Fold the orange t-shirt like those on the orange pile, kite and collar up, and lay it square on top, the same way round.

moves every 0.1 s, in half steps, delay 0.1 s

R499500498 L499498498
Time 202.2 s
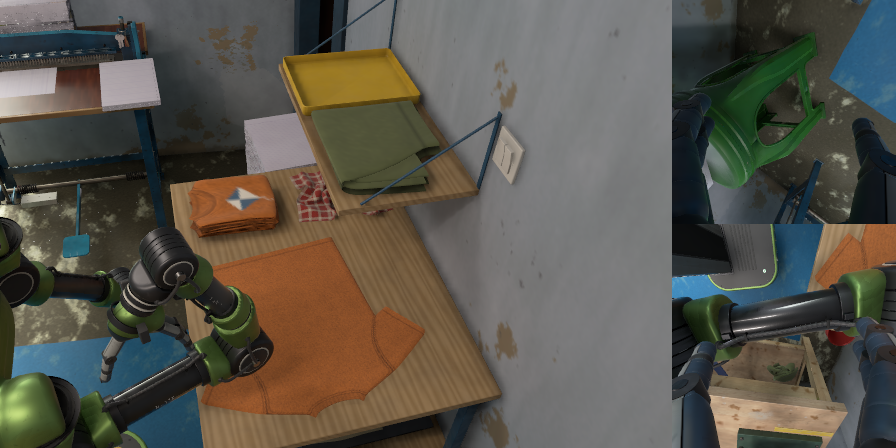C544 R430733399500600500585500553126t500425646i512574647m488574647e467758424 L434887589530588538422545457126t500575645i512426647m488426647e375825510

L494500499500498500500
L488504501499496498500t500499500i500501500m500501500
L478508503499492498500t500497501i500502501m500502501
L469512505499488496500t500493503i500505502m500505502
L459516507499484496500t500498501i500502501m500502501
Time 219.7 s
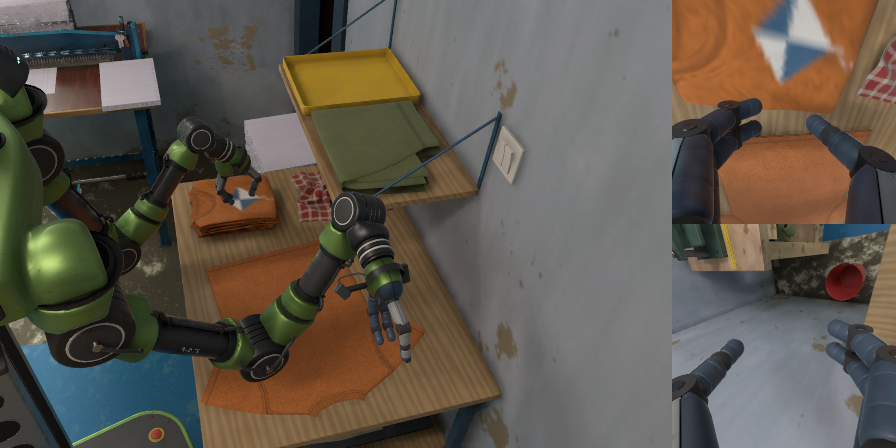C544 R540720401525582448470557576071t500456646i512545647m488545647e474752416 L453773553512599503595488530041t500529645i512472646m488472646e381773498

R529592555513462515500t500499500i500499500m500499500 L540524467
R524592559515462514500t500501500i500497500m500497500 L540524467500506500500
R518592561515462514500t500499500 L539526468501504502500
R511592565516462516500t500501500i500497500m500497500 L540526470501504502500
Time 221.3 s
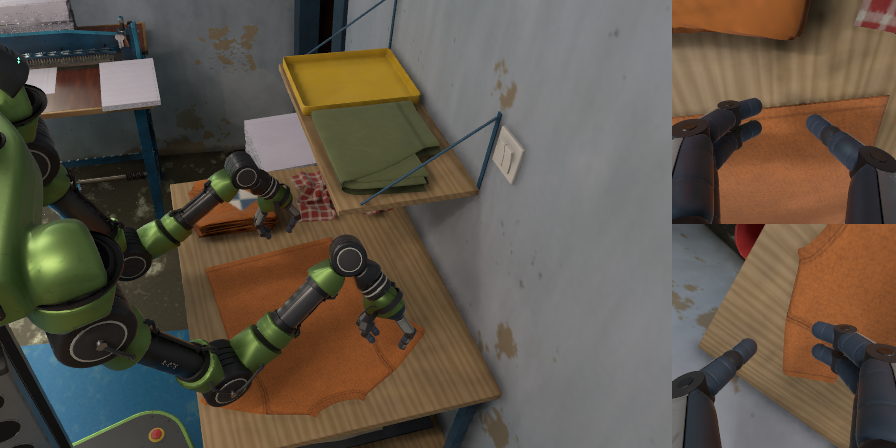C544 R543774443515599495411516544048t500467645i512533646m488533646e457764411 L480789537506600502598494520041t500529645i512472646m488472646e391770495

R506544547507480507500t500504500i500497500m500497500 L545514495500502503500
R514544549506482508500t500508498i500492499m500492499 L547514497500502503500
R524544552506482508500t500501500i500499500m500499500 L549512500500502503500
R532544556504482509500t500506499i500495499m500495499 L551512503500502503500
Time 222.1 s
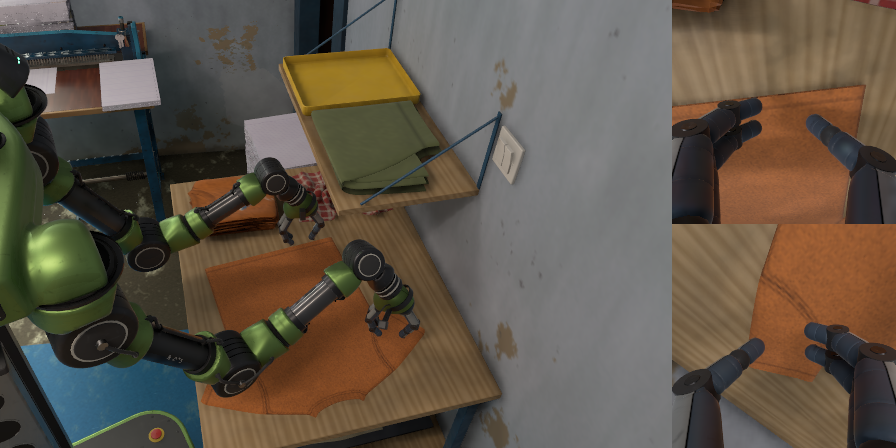C544 R551788460506600501404505526039t500471645i512528646m488528646e464759416 L496793537502600501598497519041t500529645i512472646m488472646e403764499

R539528549500486507500 L546506510
R537522542501486504500 L540506509501502502500
R534516538500488503500 L535504508
R529514531500490503500 L532504507
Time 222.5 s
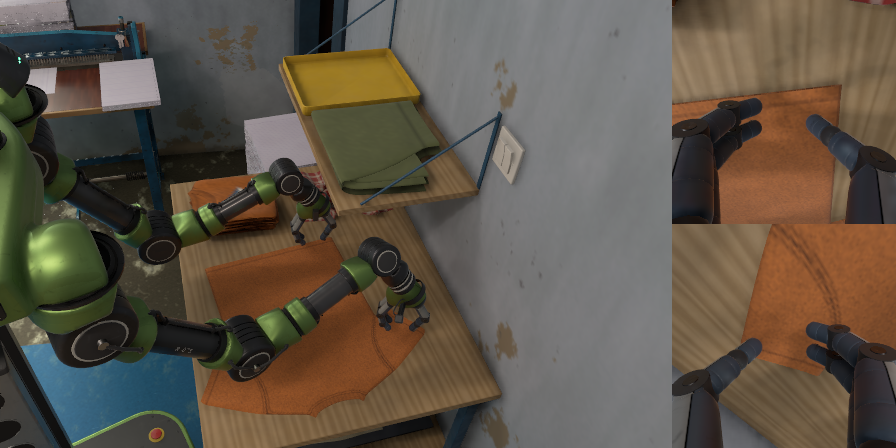C544 R557793467502600501402502518041t500471645i512528647m488528647e470752421 L503795539501600501598499518041t500529645i512472646m488472646e409760501

R524510527500492503500 L526504506498502501500
R519508521500492503500 L525502507
R516504516 L519502506
R512502511500494500500 L513500505500500500500
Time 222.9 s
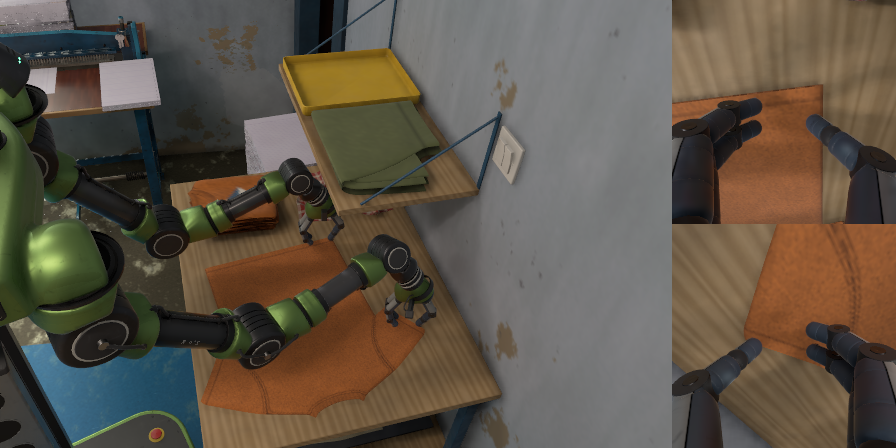C544 R561795472500600500401500513040t500471645i512528647m488528647e474747424 L508796540500600500599500517041t500529645i512472646m488472646e413757502

R507500507
L503498500
hold
hold
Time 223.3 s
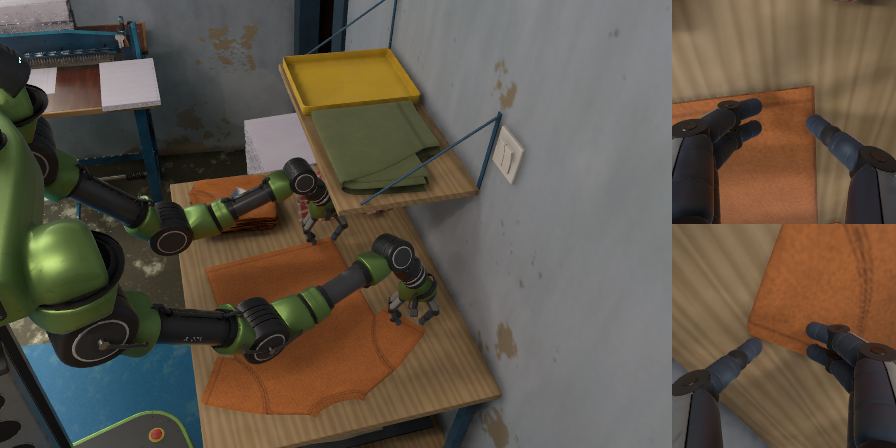C544 R563796473500600500401500511040t500471645i512528647m488528647e475746425 L509796541500600500599500517041t500529645i512472646m488472646e414756503

hold
hold
hold
R496496498 L497498500
L496498501
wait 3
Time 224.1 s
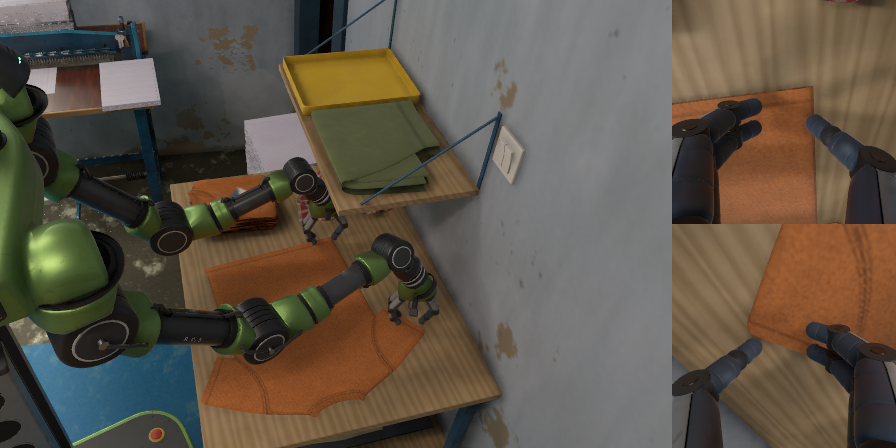C544 R562795473500600500401500511040t500471645i512528647m488528647e475746425 L509796541500600500599500517041t500529645i512472646m488472646e414756503

L499500498
R496504498 L499506498
R496512498 L498512497
R495518496 L498518497
R495520496 L498522497
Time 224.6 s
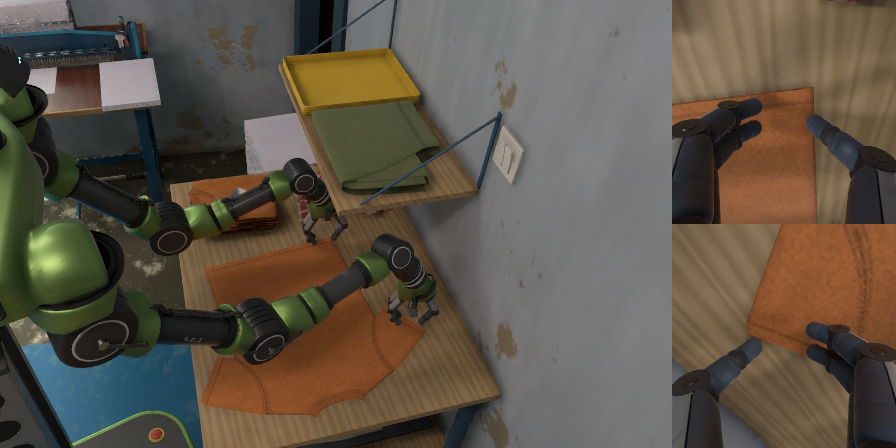C544 R562797473500600500401500511040t500471645i512528647m488528647e474747424 L509797541500600500599500517041t500529645i512472646m488472646e414756503

R493520497 L499522496
R493520497 L499522496
R494516499 L498518497
R497512500 L496516498
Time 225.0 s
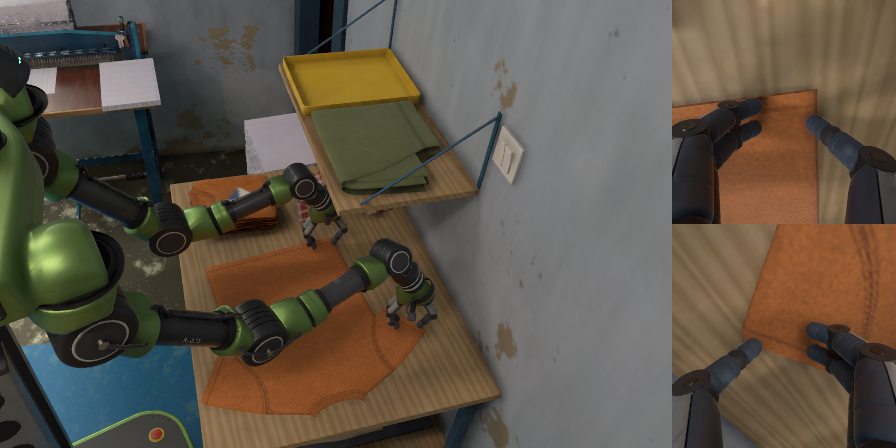C544 R562801473500600500401500511040t500471645i512528647m488528647e474748424 L510801540500600500599500517041t500529645i512472646m488472646e413757502

R499508498 L496514498t500500501
R499508498
R499508498 L499510498i500499501m500499501
R500510500
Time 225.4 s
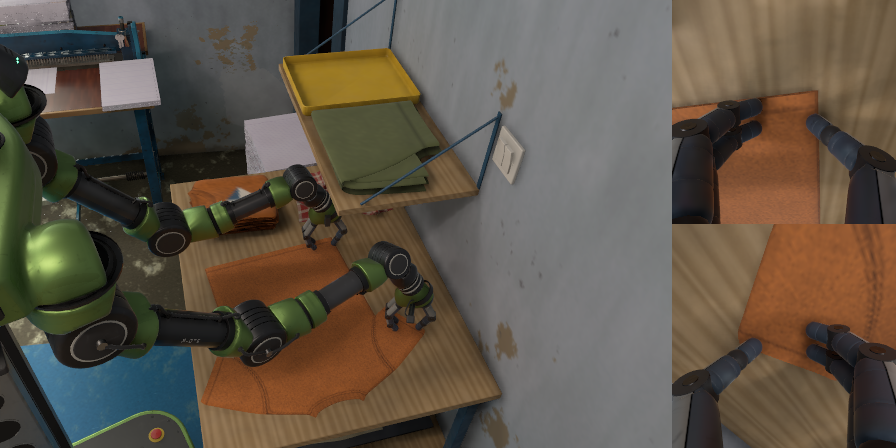C544 R561801473500600500401500511040t500471645i512528647m488528647e474747424 L509801540500600500599500517041t500530646i512472646m488472646e414756502

R500508500
hold
R499506498 L497508500i500498502m500498502
hold
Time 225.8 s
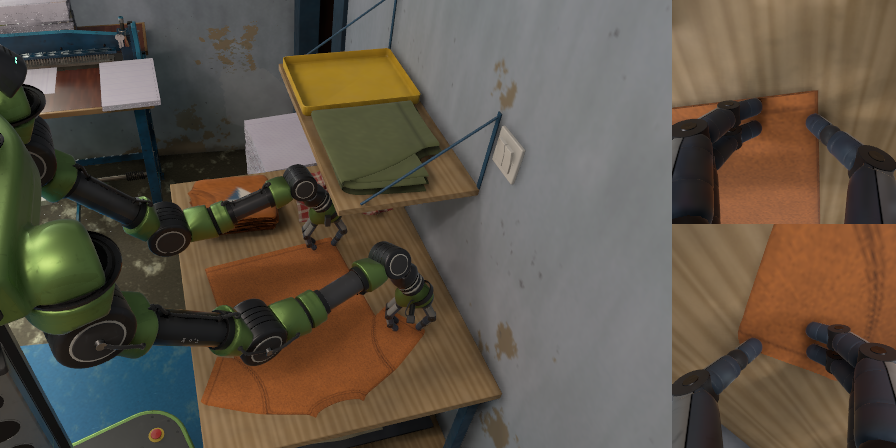C544 R562802473500600500401500511041t500471645i512529647m488529647e474747424 L509801540500600500599500517041t500530646i512472647m488472647e414756502

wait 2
Rt500502500i500497500m500497500 L496510498t500498499i500501500m500500501
R496506498t500505499i500496499m500495499 Lt500495498i500504499m500504499
R494506499t500512497i500491498m500490498 L493508497t500491497i500507498m500507498
R493506500t500519494i500485496m500485496 L493508497t500486496i500512497m500512497
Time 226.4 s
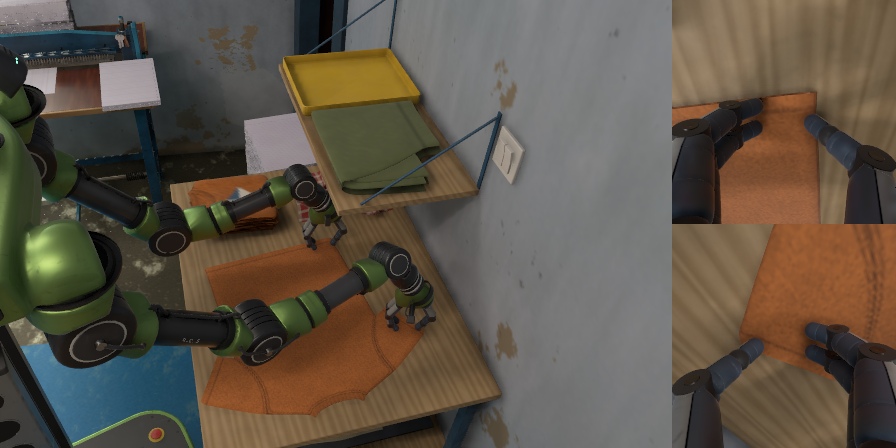C544 R561802473500600500401500511027t500479643i512523645m488523645e474747424 L509801540500600500599500517030t500523644i512476645m488476645e414756502

R493504500t500521492i500482495m500482495 L492506499t500481494i500516496m500516496
R492502499t500515494i500485496m500486496 L491504497t500481493i500516496m500516496
R492500499t500507499i500492499m500492499 L491504497t500487495i500512497m500512497
R492500499t500499503i500498501m500498501 L491502497t500496500i500506500m500506500
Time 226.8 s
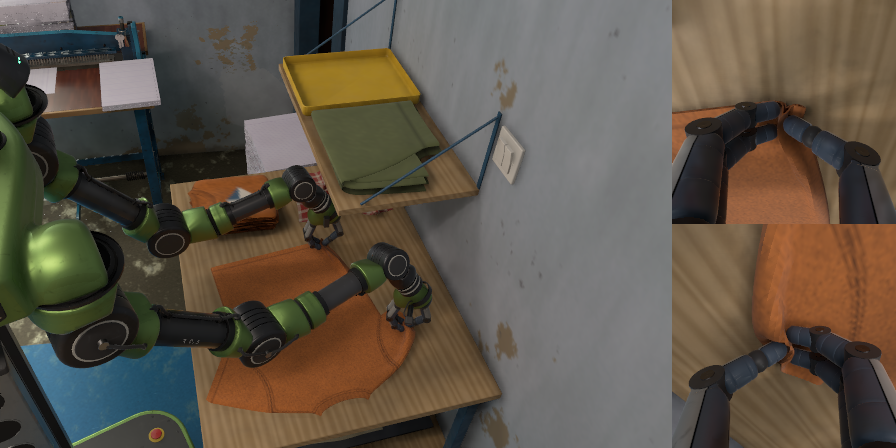C544 R560803473500600500401500511000t500494639i512509642m488509642e473748424 L508802540500600500599500517000t500506638i512491642m488490642e412758502

R492502499t500497504i500501502m500500502 L492504499t500500502i500501501m500502501
R490504500t500496503i500502502m500502502 L492506499t500502503i500499502m500500502
Rt500496503i500502502 L490510500m500499502
R490506500t500496502i500503502m500503502 L489510498t500502502i500498502m500498502
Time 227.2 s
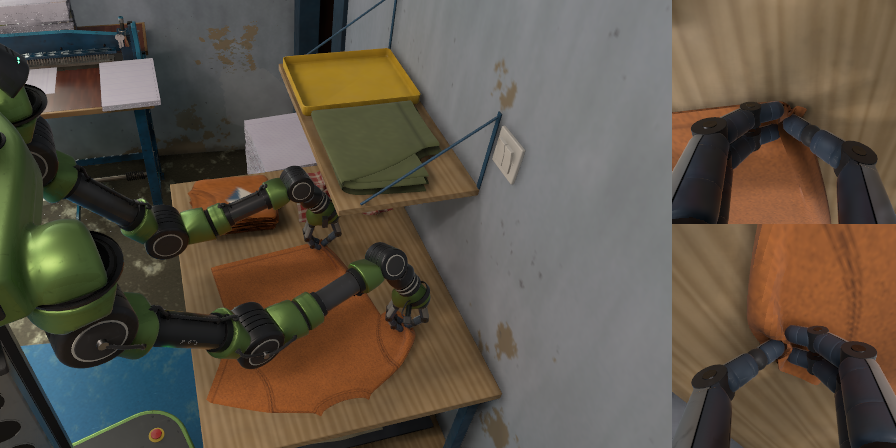C544 R560802473500600500401500511001t500491642i512510644m488509644e472749424 L508802540501600500599499517000t500509641i512491643m488492643e412758501

Rt500498502i500502502m500502502 L489510498t500500501i500499501m500499501
R490508500t500501501i500500501m500500501 L489510498t500498500i500500501m500499501
R490508500t500504499i500498500m500498500 L489510498t500495499i500502500m500501500
R490508500t500512495i500491497m500491497 L489510498t500488495i500508498m500507498
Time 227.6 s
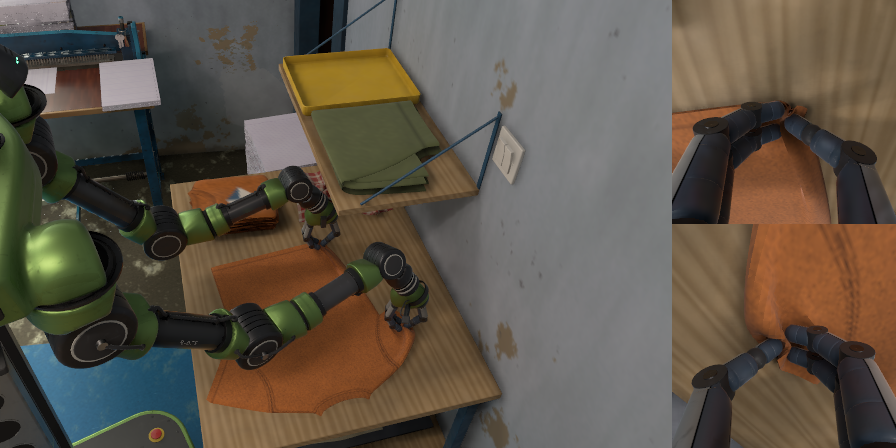C544 R559802473501600500401501511000t500492643i512508644m488507644e471750423 L507802540501600500599499517000t500508642i512493643m488492643e411759501

R490508500t500519490i500485494m500486494 L489510498t500483491i500512495m500512495
R490506500t500518490m500486494 L489510498t500483491i500512495m500513495
R488506501i500487494 L489508498t500483491
R488506501i500487494 L489508498
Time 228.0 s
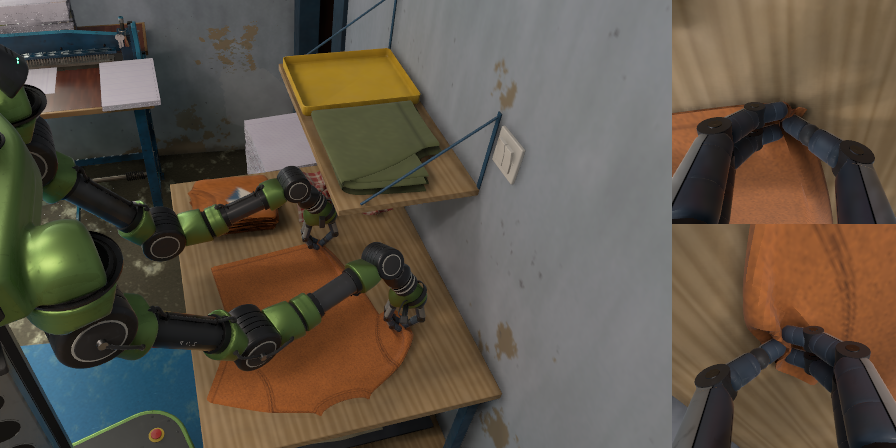C544 R558802473500600500401500511000t500493642i512506644m488506644e471750423 L506802540501600500599499517000t500507642i512495643m488494643e410759501

L489510498i500511495
L489510498
R493506500
Rt500518490
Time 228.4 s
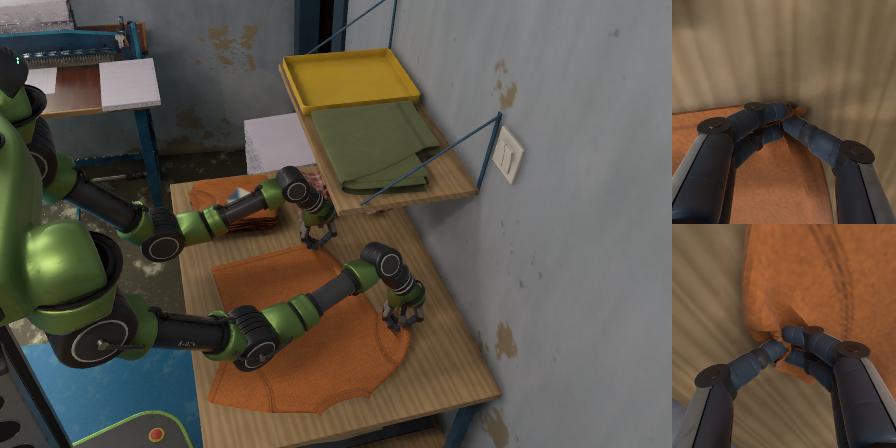C544 R557802473500600500401500511000t500493642i512506644m488506644e470751423 L505802540501600500599499517000t500507642i512495643m488494643e409760501

L494508499
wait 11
R494502499500500500500
R492496499502500496500 L494506499502500499500
R488488496505500494500 L493502497
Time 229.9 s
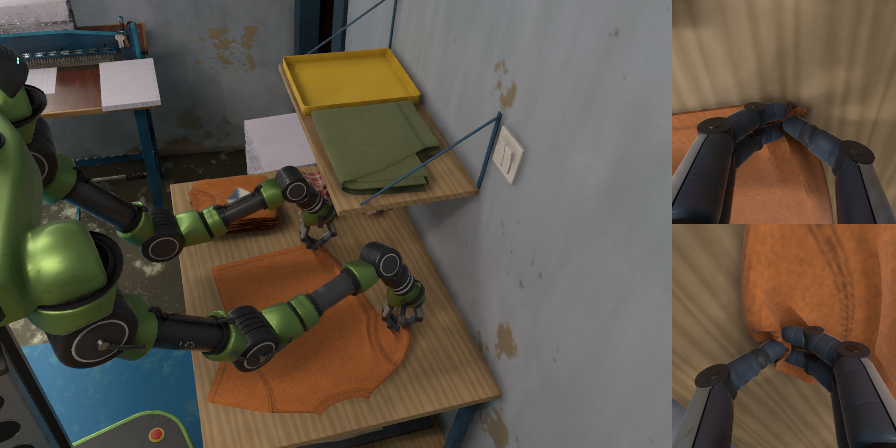C544 R557802473501600500401501511000t500493642i512506644m488506644e470751423 L505802540501600500599499517000t500507642i512495643m488494643e409760501

R487478495506500491500 L492498499502500496500
R483466493509500489500 L491494497502500496500
R479460490511500485500 L491490497503500493500
R473454489513500481500 L491484497503500491500t500483491
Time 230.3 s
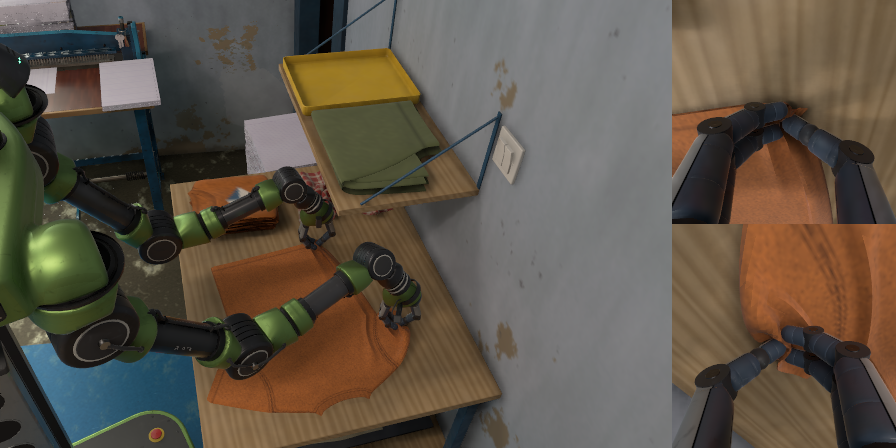C544 R554797472508600506401507511000t500493642i512506644m488506644e465756420 L504801539504600502599496517000t500507642i512495643m488493644e407762500

R469450487515500480500 L489480495505500489500m500513494
R465448485517500479500 L489480495505500489500t500483491i500512495
R461446483517500479500 L489478495505500489500
R459448483517500479500 L489480495505500489500
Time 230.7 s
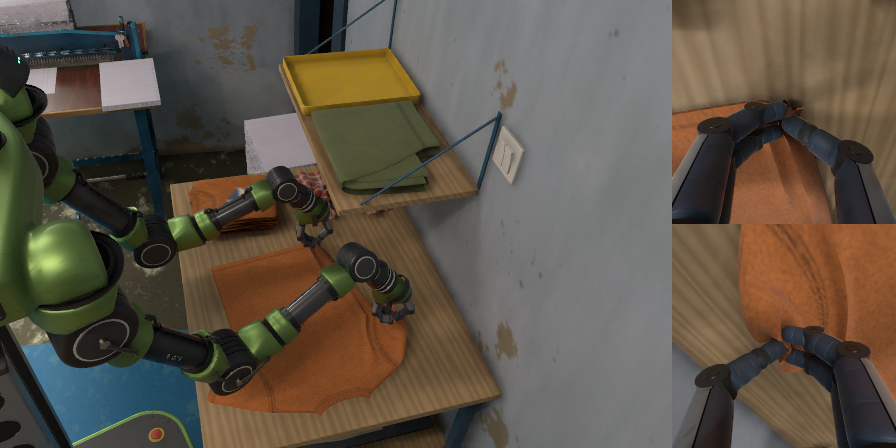C544 R550790471518597514402517512000t500493642i512506644m488506644e457763414 L503798539509600504598491517000t500507642i512495643m488493644e404764498

R457450481515502480500 L488480494505500489500
R455454480513502484500 L488480494505500489500
R452456480508500487500 L488482494504500488500
R452458480 L487482495504500488500t500482490
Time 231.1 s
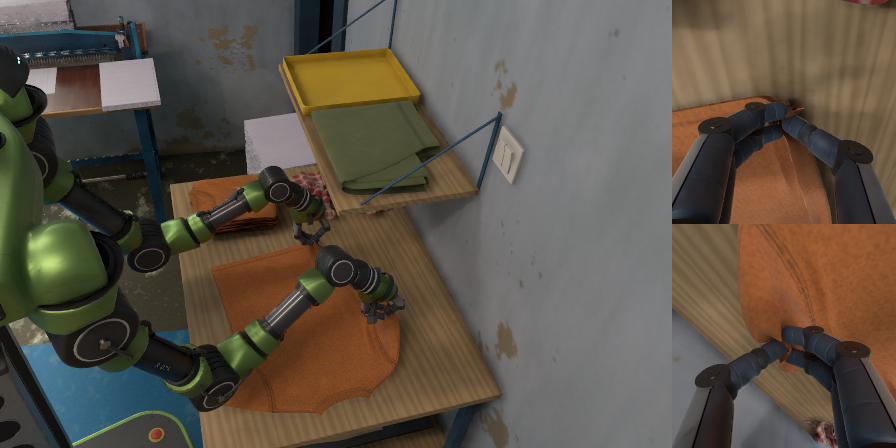C544 R543782468528594521404525515000t500493642i512506644m488506644e449768409 L501795538515599506597484516000t500507642i512495643m488493644e400766497

R450460481502500496500 L487484495504500488500
R449464479 L485486493505500489500
R449468479 L487486495505500489500m500514494
R448474478 L485490493505500489500
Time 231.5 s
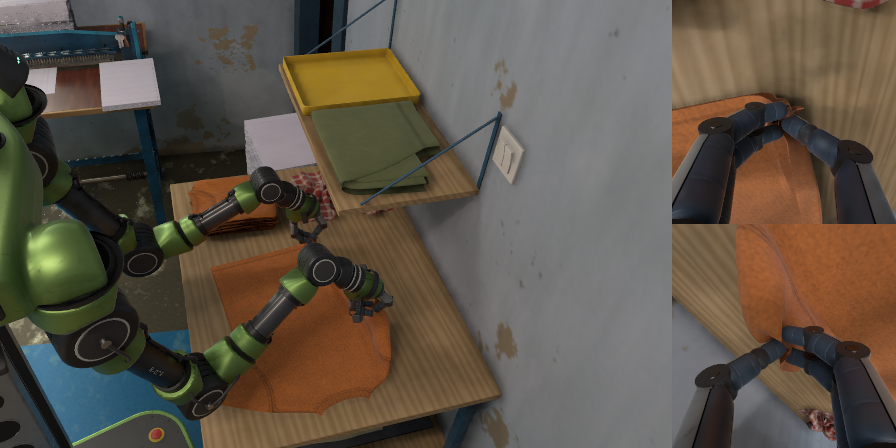C544 R536777465530593522405527515000t500493642i512506644m488506644e444771406 L499793537521597509596478516000t500507642i512495643m488493644e396768495

R446480479 L485490493505500489500
R446488479 L484494494505500489500
R445498477 L484496494505500489500
R446506479 L484500494505500489500
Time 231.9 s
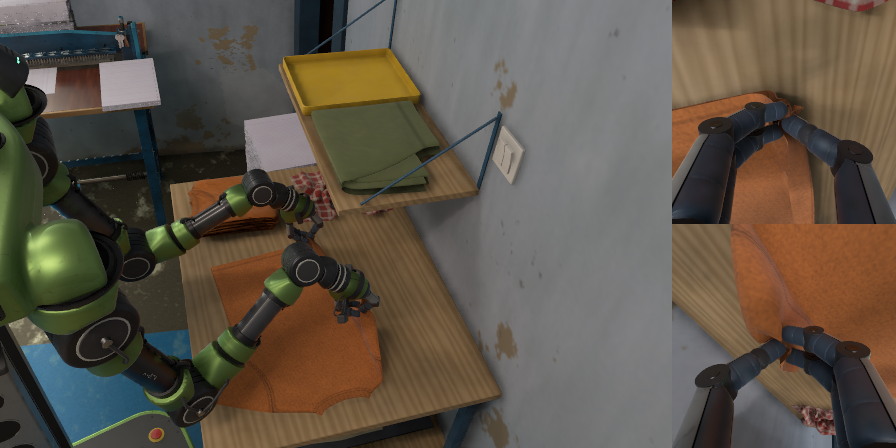C544 R526774461530593522405527515000t500493642i512506644m488506644e439773403 L497792536527596511595471515000t500507642i512495643m488493644e391770493

R446514479 L485502493505500489500
R446520479 L485504493505500489500
R449524479 L487508495505500489500
R451530478 L487508495
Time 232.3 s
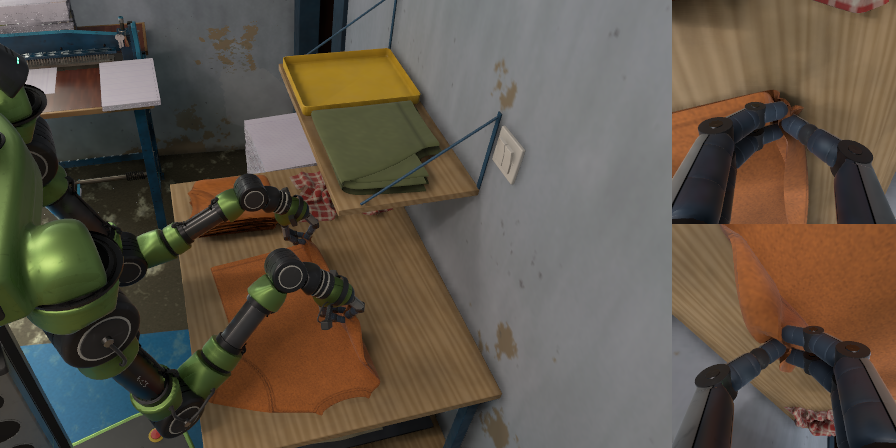C544 R518778458530593522405527515000t500493642i512506644m488506644e432775398 L495793536533593514593465514000t500507642i512495643m488493644e386772491

R452534480 L487510495
R453536482 L488510494
R456538482 L489512495
R459540483 L489512495
